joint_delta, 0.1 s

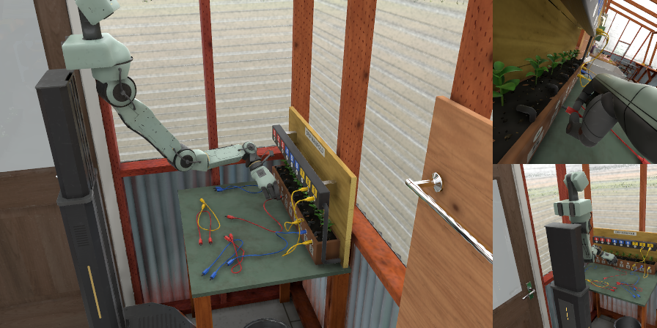R joints -23 28 57 -53 -89 119, 694 50 66, 33 -21 -92, 2 -97 23, 0, tips 23 42 129, 25 67 131, 8 54 76, -13 51 67. Torso joints 785. Base. Camera 235 -1622 1121, 17 88 -45, 98 -20 -2

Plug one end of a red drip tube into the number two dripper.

R504512484502503498500t503523487i505478485m500500500r500499501 B500500500
